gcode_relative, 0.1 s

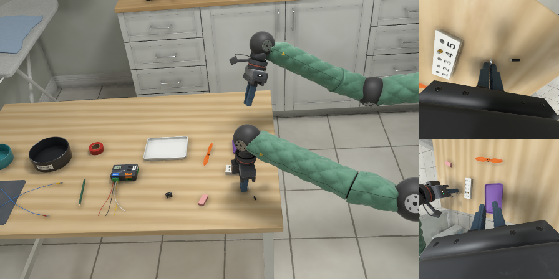R 911 -535 967, 34 36 -87, 11 -93 -34, 16. L 982 -270 815, 11 1 -99, -1 100 0, 5. Camera 1120 818 1952, -3 -77 -64, -99 12 -10

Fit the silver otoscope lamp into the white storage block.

T1 G91 G1 X1.7 Y4.0 Z-0.9
T2 G91 G1 X0.2 Y0.5 Z4.1 A-1.5 B1.0 C1.0 S6.1
